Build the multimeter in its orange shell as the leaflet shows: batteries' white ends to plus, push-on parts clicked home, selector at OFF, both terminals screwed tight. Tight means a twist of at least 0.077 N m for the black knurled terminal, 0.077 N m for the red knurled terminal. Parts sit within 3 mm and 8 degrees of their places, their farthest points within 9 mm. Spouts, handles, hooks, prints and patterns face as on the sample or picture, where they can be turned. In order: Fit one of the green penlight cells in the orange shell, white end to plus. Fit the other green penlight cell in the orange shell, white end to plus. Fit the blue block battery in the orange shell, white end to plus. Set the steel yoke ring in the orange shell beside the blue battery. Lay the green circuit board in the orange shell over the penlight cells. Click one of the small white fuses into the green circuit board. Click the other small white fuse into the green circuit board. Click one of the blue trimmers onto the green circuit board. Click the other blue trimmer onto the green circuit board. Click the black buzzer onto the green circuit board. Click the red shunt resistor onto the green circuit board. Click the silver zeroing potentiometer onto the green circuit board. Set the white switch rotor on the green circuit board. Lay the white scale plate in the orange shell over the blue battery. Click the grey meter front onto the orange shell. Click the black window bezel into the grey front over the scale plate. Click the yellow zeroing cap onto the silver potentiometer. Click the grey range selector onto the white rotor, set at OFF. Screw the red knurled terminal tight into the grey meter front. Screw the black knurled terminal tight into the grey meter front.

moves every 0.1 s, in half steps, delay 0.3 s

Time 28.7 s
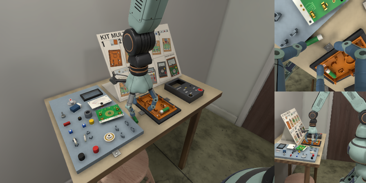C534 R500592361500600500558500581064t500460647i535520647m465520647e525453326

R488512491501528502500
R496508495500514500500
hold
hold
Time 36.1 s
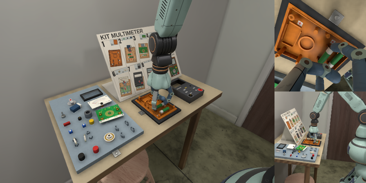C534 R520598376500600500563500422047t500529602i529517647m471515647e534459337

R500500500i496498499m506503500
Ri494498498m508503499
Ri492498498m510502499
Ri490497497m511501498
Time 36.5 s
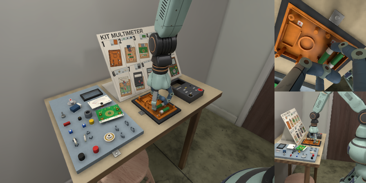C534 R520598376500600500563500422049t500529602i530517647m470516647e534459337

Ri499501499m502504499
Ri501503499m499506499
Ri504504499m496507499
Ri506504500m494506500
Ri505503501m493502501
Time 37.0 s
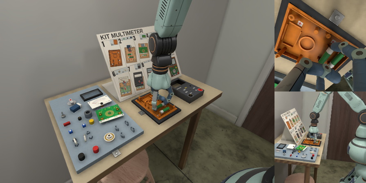C534 R520598376500600500563500422049t500529602i530516647m471518647e534459337

Ri501500501m497497501
Rm500496500
hold
hold
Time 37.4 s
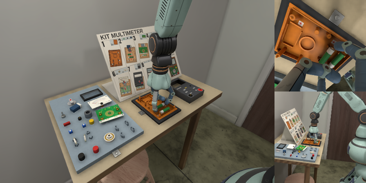C534 R520598376500600500563500422059t500529602i536521647m465524647e534459337

hold
R500492500
R500484500
R500482500
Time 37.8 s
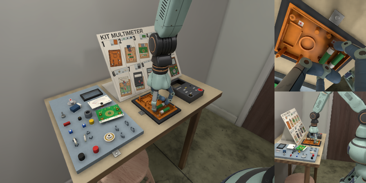C534 R520598376500600500563500422057t500529602i535520647m465520647e534459337

R500486500
R500492500
hold
hold
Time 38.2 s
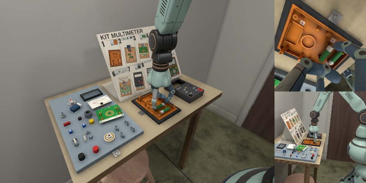C534 R520595376500600500563500422057t500529602i535520647m465520647e535457335

R502500499t500490523i495497500m505497500
R503500497t500467545
R502500495500502500500t500468540i495497500m505497500
R502500495i495497500m505497500
R502500495t500492505i495497500m505497500
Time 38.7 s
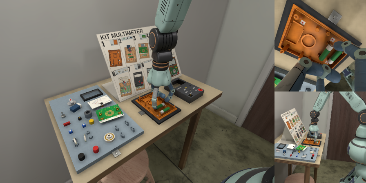C534 R520594376500600500563500422055t500528607i534519647m466520647e535456335

R505500496i495497500m505497500
R505500496500502500500i495497500m505497500
R502500495i495497500m505497500
R502500495i495497500m505497500
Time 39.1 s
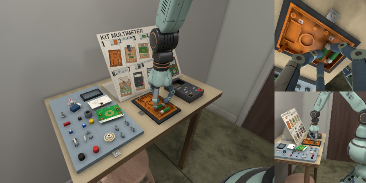C534 R521594375500600500562500422029t500496647i527516647m472516647e535456335

R503500497500502500500i495497500m505497500
R503500497i495497500m505497500
R502500495i495497500m505497500
R502500495498502501500i495497500m505497500
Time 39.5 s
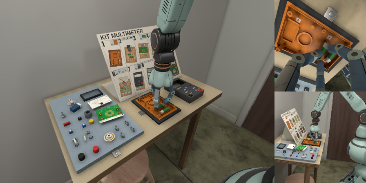C534 R521594374500600500562500421020t500496647i522512647m478513647e535455334

R503500497i495497500m505497500
Ri494497499m505497499
R501500497i494497499m505497499
Ri495497500m505497500
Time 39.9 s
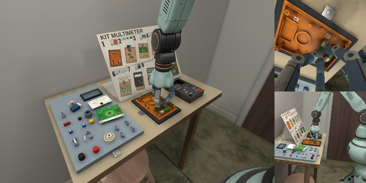C534 R522594373500600500561500420012t500496647i516509647m484510647e536455334

R500500500i496497500
Ri495497500m504497500
R498502501i494497499m505497499
R494504502i494497499m506497499
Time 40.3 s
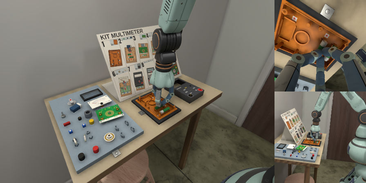C534 R522594372500600499560500420003t500496647i510506647m489507647e536455334

R496508501t500503498i495497497m504498498
R498514501t500505497i493496496m506497496
R500518500
R500522500t500505498m505497497
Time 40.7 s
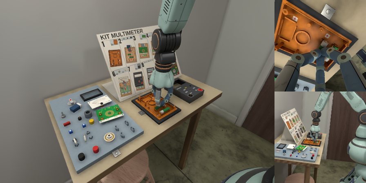C534 R522595373500600499560500420000t500494647i508505648m492505648e536455334

R497526499
R497530499500500500500t500504498i495498498m505498498
hold
Ri495498499
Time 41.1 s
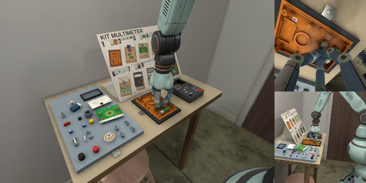C534 R522596373500600500560500420000t500495647i506504646m492504646e535456335

R498518501t500504498i495498499
R498504501m504499499
R497490499t500503498i496499499
R499480498i496498498
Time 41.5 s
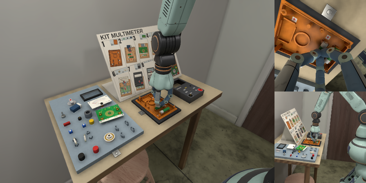C534 R522596373500600500560500420000t500494647i507504645m493504645e535457335

R500482500
R500492500
hold
R500500500
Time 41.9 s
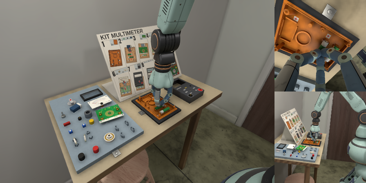C534 R521594373500600500560500420000t500494647i507505647m492505646e536455334

R500500500500498500500t500502498i496498498m504498498
R493492498500486500500t500496499i502502499m498501499
R480486499500472500500t500483500i512508500m489507500
R460486500500452500500t500478500i519511500m482510500
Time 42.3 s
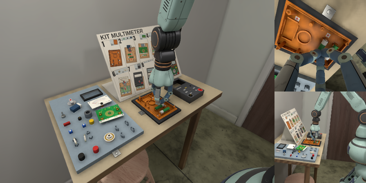C534 R521593373500600500560500420000t500494646i507505647m492505646e536454333

R442490499500436500500t500480501i517510501m484509501
R434494498500426500500
R434498498501426502500t500496500i504502500
R434498498501426502500
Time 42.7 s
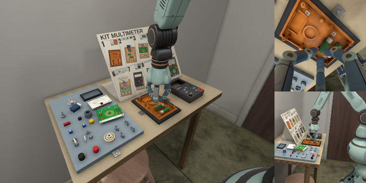C534 R517591373500600500576500434022t500480646i516510646m485510646e534453332

R434500498501426502500
R434500498500426500500i500499500
R434500498500426500500t500501500
R434500498501426502500
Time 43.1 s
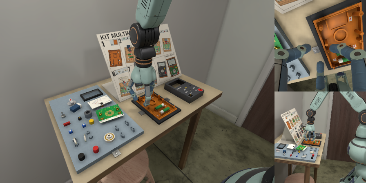C534 R503590372500600500599500484044t500470646i526516647m475515647e527455330

R434500498501426502500
R432498499501426502500
R432500499500426500500
R434500498500426500500
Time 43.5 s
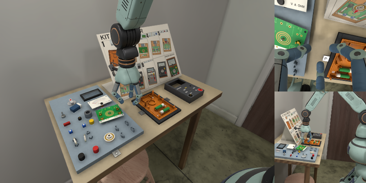C534 R488590372500600500592500539043t500471646i526515647m475515647e520459329

R434500498501424502500
R434498498501426502500
R434500498500428500500
R432500499500426500500
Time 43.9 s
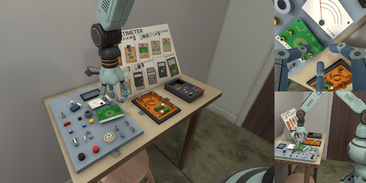C534 R473590372500600500557500582043t500471646i526515647m475515647e513463328

R432500499501424502500
R434498498501426502500
R434498498501426502500
R434500498500428500500
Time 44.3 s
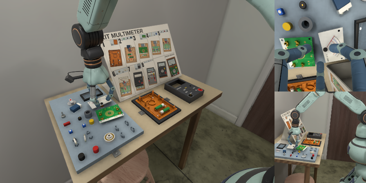C534 R459589371500600500505500600043t500471646i526515647m475515647e506469327

R434504498500426500500
R440506498501432502500
R449510499501442502500
R468512499500460500500
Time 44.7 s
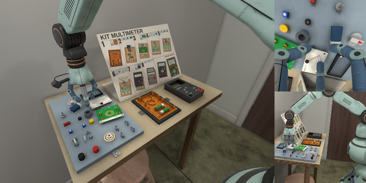C534 R444589371500600500451500587043t500471646i526515647m475515647e499476327

R485512499500476500500
R494508500
hold
hold
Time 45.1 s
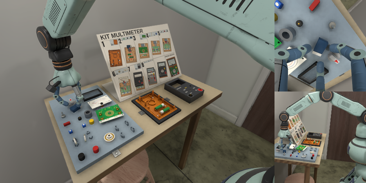C534 R434591371500600500420500559043t500471646i526515647m475515647e494485326

hold
R500506500
R500512500
R500514500
R500514500
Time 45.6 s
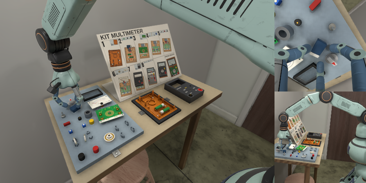C534 R433592371500600500417500556043t500471646i526515647m475515647e493486326

R500510500
R500506500
hold
hold
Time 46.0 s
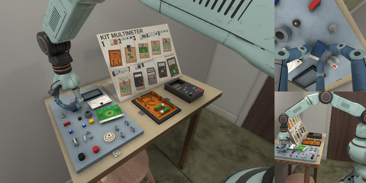C534 R433595371500600500417500556043t500471646i526515647m475515647e493488327

hold
Rt500504500i496497500m504497500
hold
Rt500504500i496497500m504497500
Rt500504500i495498500m505497500
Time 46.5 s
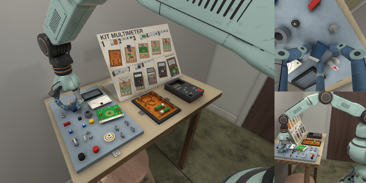C534 R433596371500600500417500556043t500471646i526515647m475515647e493488327

Rt500500501i499500500m501499500
Rt500504498i494497497m506497497
Rt500508497i489493495m511494495
Rt500511495i486491493m514492493
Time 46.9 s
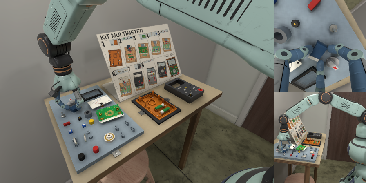C534 R433596371500600500417500556035t500475647i522513647m478513647e493488327

Ri488492495m511493495
Rt500512496i489491495m509493496
Ri491492495
Ri491491495m508492496
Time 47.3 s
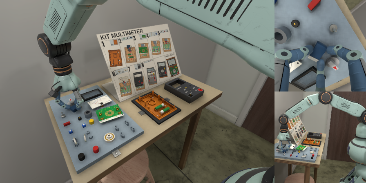C534 R433596371500600500417500556029t500475646i518512645m483511645e493488327

Rt500512495
R500494500
R503480501500502500500
R522470503500504500500i492490496m507491496
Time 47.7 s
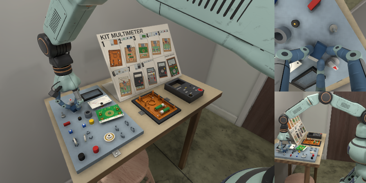C534 R433596371500600500417500556028t500476647i518512645m483511645e493488327

R553466505500506500500
R579470508498510501500
R595480511497512499500
R606488511497512499500
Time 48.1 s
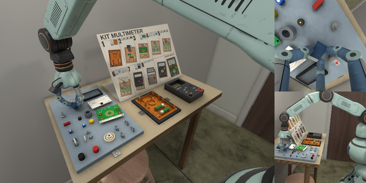C534 R436591371500600500418500557028t500476646i518511646m483511645e494484326

R608492512497510499500t500512495i493490495m506491496
R605494515497510499500
R605494520499512498500
R603492527499512498500
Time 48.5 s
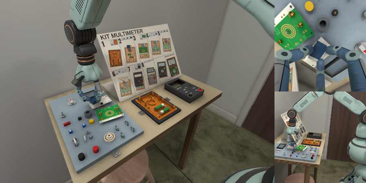C534 R457587373499600499423500564028t500475646i518511646m483511645e505471328

R603492533499512498500
R598494537497512499500i494490496m506492497
R598496542497510499500
R592504544499510498500
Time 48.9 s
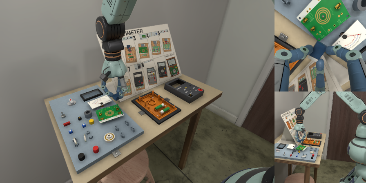C534 R480586378499600498429501570028t500475647i518510646m482510645e517462330

R584520538499510498500
R564536530499508498500
R537544521499508498500i495490496m504492497
R518540508499506498500
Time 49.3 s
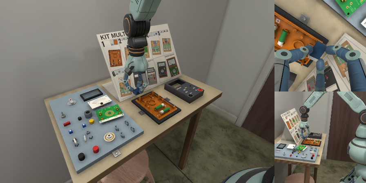C534 R498585386499600497434502575028t500475647i518510646m482510646e527460335

R507528502
R503516501
Rt500512495i488494494m511494494
hold
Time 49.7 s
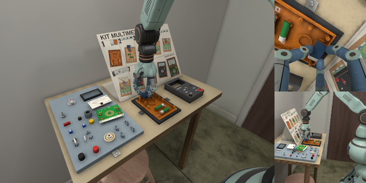C534 R508595390500600496439503579029t500474647i519510646m482510646e530465341

hold
R498502501502502499500
R497506503501502497500i493494496
R497508503501502497500
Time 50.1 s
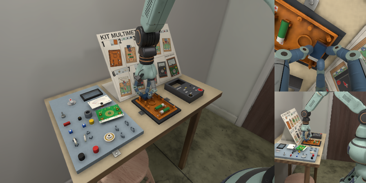C534 R508596391500600496439503579027t500475646i516511645m484511645e530466342

R498510501
R500510500
R500510500i494493497m508491495
R500500500
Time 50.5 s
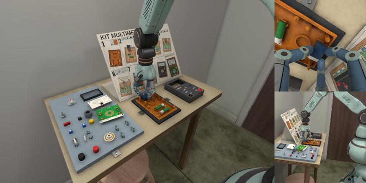C534 R508597391501600497440503580026t500475646i515511644m485512645e529467342

hold
hold
hold
hold
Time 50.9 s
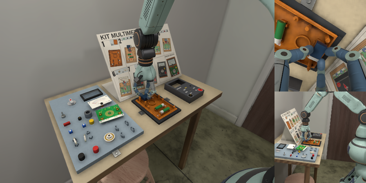C534 R508597391501600497440503580025t500475646i515511644m485511645e529468342

hold
Rt500508498i496495498m506493497
R502500499t500502499i499498499m502498499
Rt500499500i501501500m499501500
Rt500497500i503502500m497502500
Rt500496500i504502500m496502500
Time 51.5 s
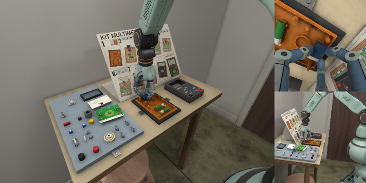C534 R508598391501600497440503580026t500475646i515511645m484512645e529468342

hold
Rt500499500
Rt500501500i504502501m497501501
R500498500t500501500i505502501m496501501
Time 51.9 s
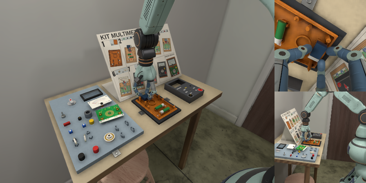C534 R508598391501600497440503580032t500472646i517513644m482513645e529468342

R499492498t500499500i505501502m495501501
R499486498t500499500i504501501
R500486500
R500490500
Ri501500500m499500500
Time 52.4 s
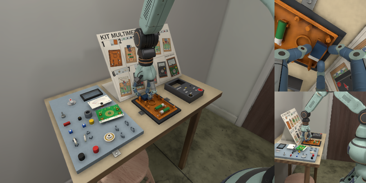C534 R508597391501600497440503580039t500471646i523515646m477515646e529467342

R500498500
hold
hold
R502500499t500507500i495497500m505496500
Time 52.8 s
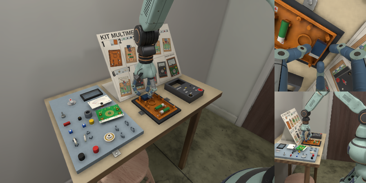C534 R508595391501600497440503580043t500470646i525515646m475515646e529466341

Rt500511500i490494500m510494500
R502500499t500511500
R501500497503500501500t500512500i490494500m510494500
R501500497t500503499i496497498m504498498
R502500499t500513493i483490490m517490490
R502500499503500501500t500503499i496497498m504498498
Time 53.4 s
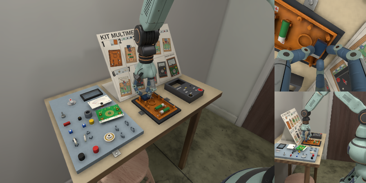C534 R508595391501600497440503580026t500480646i518511647m482510647e530465341

Rt500514494i483490490m516491491
R502500499t500520488i477486481m523487482
R502502499t500525482i471483473m529484473
R502506499t500494503i506504504m493504504
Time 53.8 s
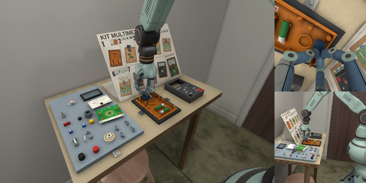C534 R508595391500600499440501580001t500491643i507504642m493504641e530465340

R501510497t500495503i505503504m495503504
R500512500t500493503i507504504m493504504
R500514500t500503498i497498498m504498498
R500520500t500513492i485491489m516491489
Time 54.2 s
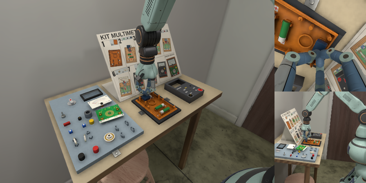C534 R509595390500600499440501580000t500493643i506503642m495503642e530465340

R500524500500500500500t500522485i475485478m526486478
R498524501t500524483i472485475m528485475
R498522501i472485475m528485475
R498520501
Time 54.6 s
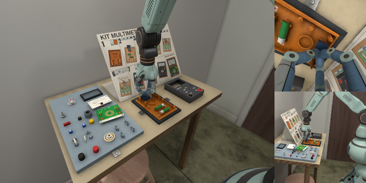C534 R509596390500600500440500580000t500492643i506503641m494502642e530466341

hold
R498508501
R498496501
R498482501t500522485
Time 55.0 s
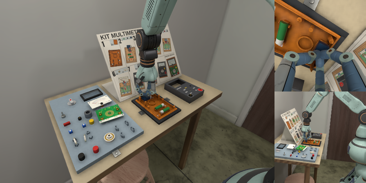C534 R509598390500600500440500580000t500494641i504503641m494502641e530466341

R499472498t500523484m528485474
R499478498
R500492500i474485476m528486475
Rt500522485i474485477m527486476
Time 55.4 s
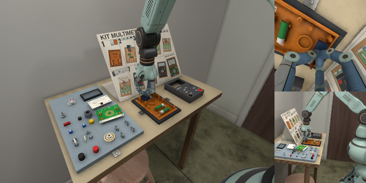C534 R509596390500600500440500580000t500493642i504502641m494502641e530465341

R497498499t500520486i475486478m526487478
R489490493t500509493i487492489m514493489
R474484486500502500500t500491501i507503501m494504501
R448484472500506500500t500480504i519510505m482511505
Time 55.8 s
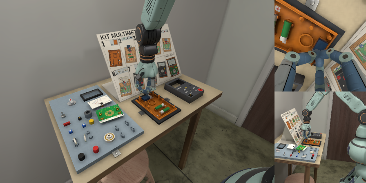C534 R509593390500600500440500580000t500493643i505502641m494502642e530463339

R426488460500508500500i519511505m482511505
R411492453500508500500i514508504
R403496450500508500500m494504501
R403498448500508500500t500499500i501501501
